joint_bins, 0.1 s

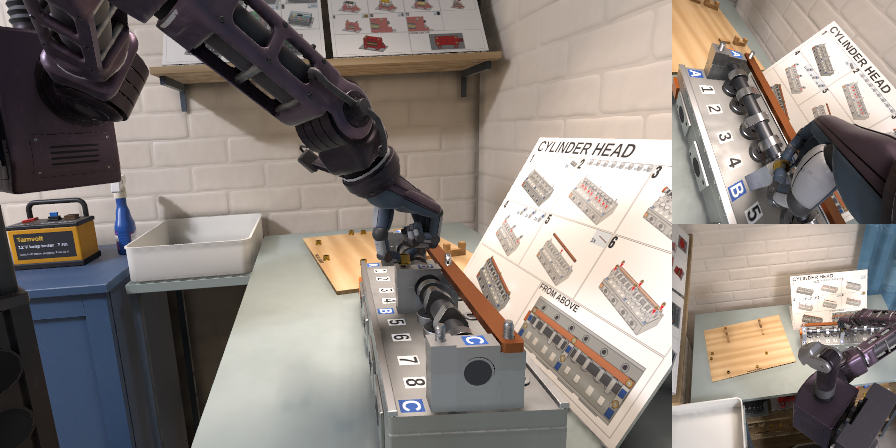R joints 57 124 -95 113 82 -18 17, 238 -534 132, 0 0 -100, 94 -34 0, 4, tips 15 27 90, 15 49 92, 5 38 58, -8 35 52, -18 33 48. Torso joints 694. Base. Camera -203 -811 294, 74 64 -21, 65 -76 -5

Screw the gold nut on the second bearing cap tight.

128 128 128 128 128 128 128 26 128 127 128 129 129 128 128 128 128 128 128 128 128 128 128 128 128 128 128
